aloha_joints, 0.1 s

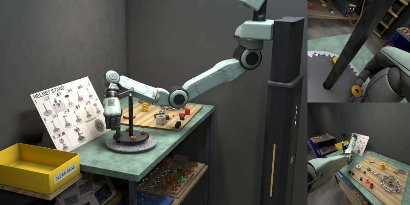R joints -41 57 57 41 -106 -63, 504 543 64, -9 -1 -100, -49 87 4, 11, tips 19 35 147, 22 78 150, 8 52 79, -13 50 71. Torso joints 507. Camera -607 2163 763, 48 -84 -27, -87 -49 0
[-0.708, 0.993, 1.000, 0.717, -1.843, -1.098, 0.10, 0.019, 0.035, 0.147, 0.022, 0.078, 0.150, 0.008, 0.052, 0.079, -0.013, 0.050, 0.071, 0.507]

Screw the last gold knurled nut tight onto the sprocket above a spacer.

[-0.715, 1.082, 0.815, 0.726, -1.879, -1.293, 0.08, 0.019, 0.036, 0.148, 0.022, 0.077, 0.149, 0.008, 0.052, 0.079, -0.013, 0.050, 0.072, 0.507]
